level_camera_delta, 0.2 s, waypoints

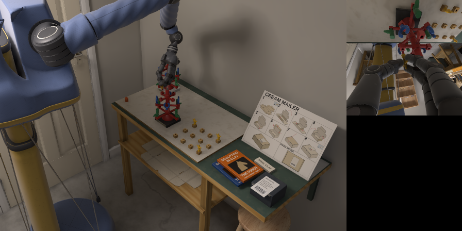R -66 1057 1857, -29 80 -52, 70 -19 -69, 0, tips 0 -12 176, 15 10 178, -15 10 178. Base. Camera 1300, 0 57 82, 100 1 0

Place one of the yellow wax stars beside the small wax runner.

R499505500498493499500t500510496i500492497m500492497 B500500500
